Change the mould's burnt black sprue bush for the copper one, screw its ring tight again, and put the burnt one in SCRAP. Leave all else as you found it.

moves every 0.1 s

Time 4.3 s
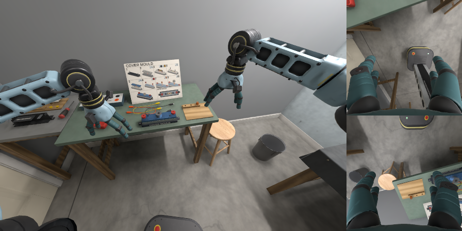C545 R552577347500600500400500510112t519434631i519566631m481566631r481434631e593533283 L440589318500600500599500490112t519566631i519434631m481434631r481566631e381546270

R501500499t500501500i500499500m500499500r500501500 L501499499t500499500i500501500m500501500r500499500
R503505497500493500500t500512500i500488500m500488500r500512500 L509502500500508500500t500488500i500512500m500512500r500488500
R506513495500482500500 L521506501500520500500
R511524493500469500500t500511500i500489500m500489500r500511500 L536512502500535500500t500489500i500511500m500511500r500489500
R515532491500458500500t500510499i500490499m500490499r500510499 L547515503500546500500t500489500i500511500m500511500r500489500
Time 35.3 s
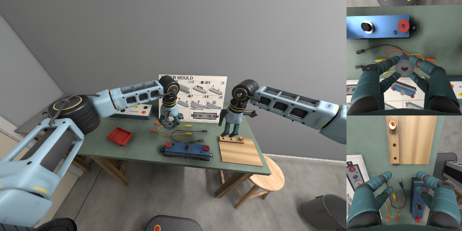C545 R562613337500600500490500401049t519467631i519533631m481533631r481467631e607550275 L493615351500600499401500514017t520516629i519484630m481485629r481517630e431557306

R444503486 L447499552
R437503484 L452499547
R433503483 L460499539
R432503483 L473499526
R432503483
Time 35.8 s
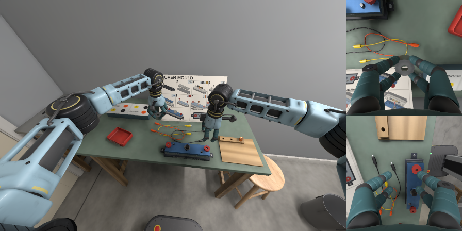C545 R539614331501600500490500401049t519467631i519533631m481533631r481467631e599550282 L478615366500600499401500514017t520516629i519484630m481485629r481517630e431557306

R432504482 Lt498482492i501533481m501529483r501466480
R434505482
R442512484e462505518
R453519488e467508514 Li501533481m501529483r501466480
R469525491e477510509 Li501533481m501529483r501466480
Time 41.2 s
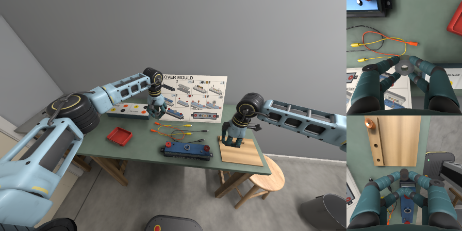C545 R566617324499600500490500401012t519486629i519515631m481505627r481495627e614551267 L477614367500600500401500514017t519517629i519484630m481485629r481516629e431557306

R575506495 Li503533480m503529483r503466479
R565517495 Li503533480m503529483r503466479
R551532496 Li503533480m503529483r503466479
R534541497 Li503533480m503529483r503466479
R518542498 Li503533480m503529483r503466479
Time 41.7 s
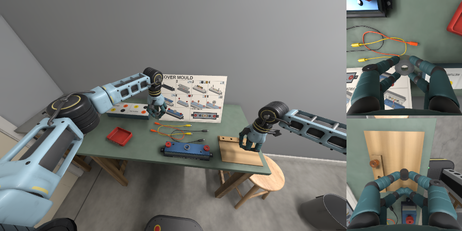C545 R588627323499600500490500401012t519486629i519515631m481505627r481495627e621554255 L477614367500600500401500514017t519517629i519484630m481485629r481516629e431557306

R508534498 Lt498482493i503533480m503529483r503466479
Li503533480m503529483r503466479
R500509498 Li503533480m503529483r503466479
Lt498482492i503533480m503529483r503466479
Li503533480m503529483r503466479
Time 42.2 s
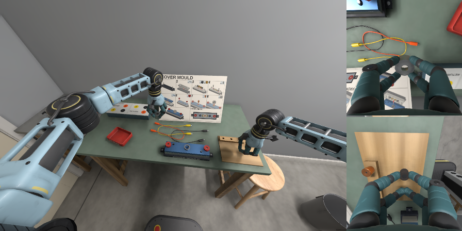C545 R589634322500600500490500401012t519486629i519515631m481505627r481495627e621557256 L477614367500600500401500514017t519517630i519484630m481485629r481516629e431557306

Li503533480m503529483r503466479
Li503533480m503529483r503466479
Li503533480m504529483r503466479
Li503533480m504529483r503466479
R498498499 Li503533480m504529483r503466479
Li503533480m504529483r503466479
Ri501459469 Li504533480m504529483r503466479
R498499500 Li504533480m504529483r503466479
Li504533480m504529483r503466479
Li504533480m504529483r503466479
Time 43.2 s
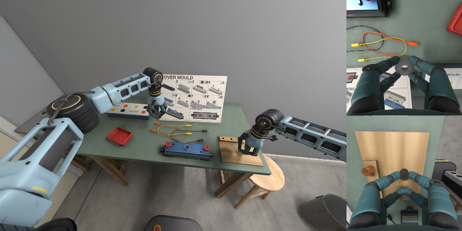C545 R589634322500600500490500401012t519486629i519515630m481505627r481495627e621557256 L477614367500600500401500514017t519517630i519484630m481485629r481516629e431557306

R499499499 Li504533480m504529483r504466479
Li504533480m504529483r504466479
R499502499 Li504533480m504529483r504466479
R499506499 Li504533480m504529483r504466479
R499509499 Li504533480m504529483r504466479
R500509499 Li504533480m504529483r504466479
